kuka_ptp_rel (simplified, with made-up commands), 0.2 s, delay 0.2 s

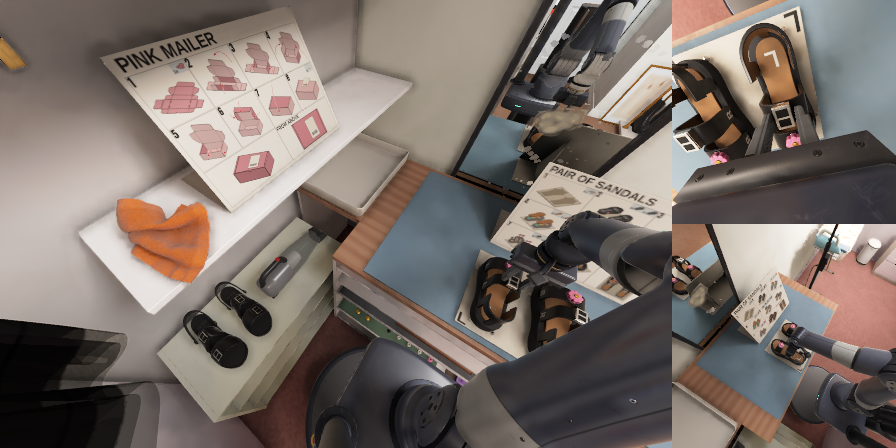R joints 8 30 96 0 55 -8, 467 -61 136, 0 -1 -100, 0 100 -1, 32. Torso joints 511. Base. Camera 1 196 707, 48 34 -81, 58 -82 0

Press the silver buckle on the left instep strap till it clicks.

PTP_REL {A1 -0.05, A2 -0.50, A3 -0.41, A4 0.00, A5 0.90, A6 0.04}
